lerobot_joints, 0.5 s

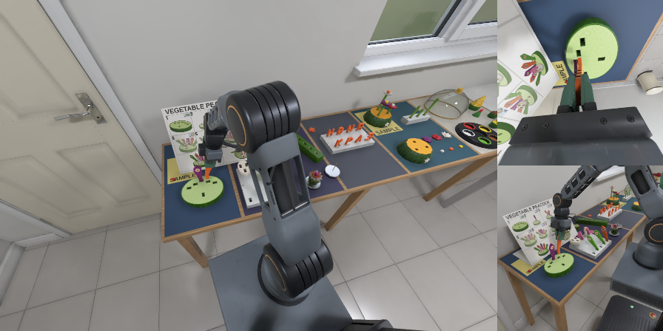R joints -5 27 106 21 46 85, 506 87 911, 2 26 -97, -100 9 0, 7. Torso joints 474. Base. Head -24 52. Camera 9 136 1496, 57 -25 -78, -40 -92 0
{"j1.pos": -4.9, "j2.pos": 27.4, "j3.pos": 106.3, "j4.pos": 20.9, "j5.pos": 45.8, "j6.pos": 85.3, "grip.pos": 8, "t1.pos": 474.3, "forward.pos": 0.0, "left.pos": 0.0, "turn_left.pos": 0.0, "pan.pos": -23.5, "tilt.pos": 51.6}

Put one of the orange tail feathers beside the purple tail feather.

{"j1.pos": -5.2, "j2.pos": 29.7, "j3.pos": 107.5, "j4.pos": 22.2, "j5.pos": 41.2, "j6.pos": 87.1, "grip.pos": 8, "t1.pos": 474.3, "forward.pos": 0.1, "left.pos": 0.0, "turn_left.pos": 0.0, "pan.pos": -23.4, "tilt.pos": 51.5}
